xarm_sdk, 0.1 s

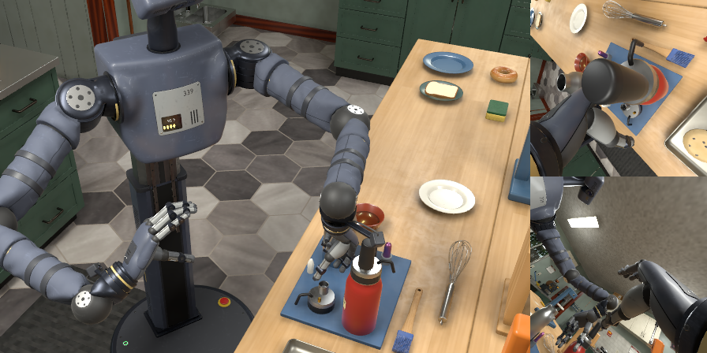R 512 -150 308, 9 99 -15, -27 17 95, 96, tips 15 -10 124, 21 101 126, 4 103 126, -13 104 122, -28 102 103. L 606 134 148, -4 -41 -91, 31 -87 37, 80, tips 15 1 124, 24 -94 126, 6 -94 125, -10 -40 66, -21 -40 59. Base. Camera 1365 -476 1106, -70 41 -59, 50 87 1
right.set_servo_cartesian([512.1, -150.4, 307.8, 98.7, 16.2, 177.1])
right.set_gripper_position(850)
right.move_thumb(14.9, -9.5, 123.9)
right.move_index(21.0, 100.6, 125.9)
right.move_middle(4.0, 103.0, 125.5)
right.move_ring(-12.5, 103.6, 121.7)
right.move_little(-28.1, 102.3, 103.3)
left.set_servo_cartesian([606.4, 134.1, 147.8, 157.7, 9.3, 15.6])
left.set_gripper_position(709)
left.move_thumb(15.0, 0.8, 124.4)
left.move_index(23.9, -94.3, 125.7)
left.move_middle(6.1, -94.2, 125.3)
left.move_ring(-9.9, -40.2, 65.8)
left.move_little(-21.3, -39.6, 59.1)
base.move(0.0, 0.0, 0.0)

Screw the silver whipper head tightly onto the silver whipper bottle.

right.set_servo_cartesian([513.4, -137.2, 284.1, 98.7, -6.7, 174.6])
right.move_thumb(15.0, -9.1, 123.5)
right.move_index(21.1, 102.8, 125.1)
right.move_middle(3.9, 102.9, 125.5)
left.set_servo_cartesian([595.5, 134.1, 126.0, 170.4, 6.1, 24.8])
left.set_gripper_position(710)
left.move_thumb(15.1, 1.0, 124.3)
left.move_middle(6.9, -94.6, 125.3)
left.move_ring(-10.0, -41.0, 66.3)
left.move_little(-21.1, -39.6, 59.1)
base.move(-0.1, 0.0, 0.0)
